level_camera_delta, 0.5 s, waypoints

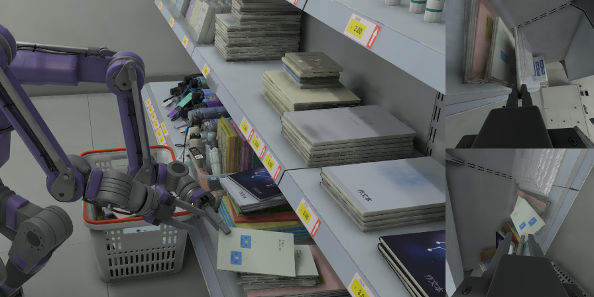R -41 763 1177, 73 56 38, -50 83 -26, 34. L 39 890 1318, 63 33 -70, 8 -93 -36, 7. Camera 1040, 1 43 90, 100 -3 0

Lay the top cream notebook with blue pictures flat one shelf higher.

R504505502503500500501 L507481517472499531493
